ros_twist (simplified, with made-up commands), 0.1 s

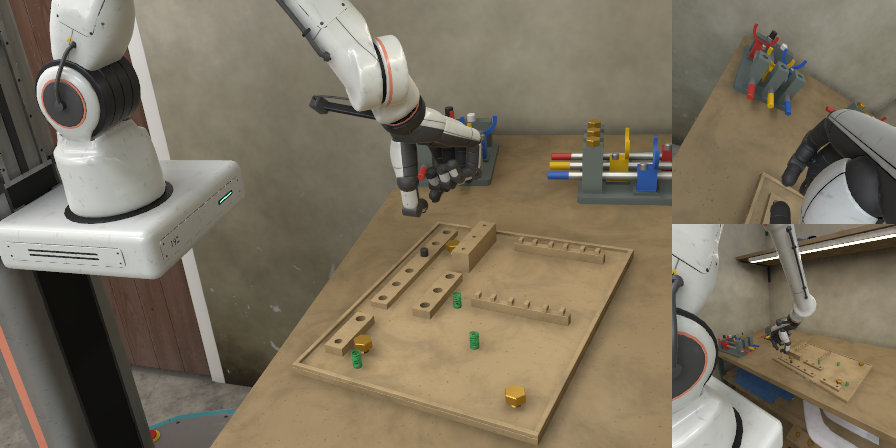R 526 151 65, 1 2 -100, 29 96 2, 9, tips 25 44 155, 25 88 157, 9 62 106, -14 57 94, -30 55 85. Base. Camera 798 -848 541, -36 83 -42, 93 34 -13

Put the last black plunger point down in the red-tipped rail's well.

twist: {linear: {x: 0.012, y: -0.157, z: -0.049}, angular: {x: 0.00, y: 0.00, z: 0.00}}
gripper: {position: 0.009}
thumb: {thumb_x: 0.000, thumb_y: 0.000, thumb_z: 0.000}
index: {index_x: 0.000, index_y: 0.000, index_z: 0.000}
middle: {middle_x: 0.000, middle_y: 0.000, middle_z: 0.000}
ring: {ring_x: 0.000, ring_y: 0.000, ring_z: 0.000}
little: {little_x: 0.000, little_y: 0.000, little_z: 0.000}
cmd_vel: {linear: {x: 0.000, y: 0.000}, angular: {z: 0.00}}
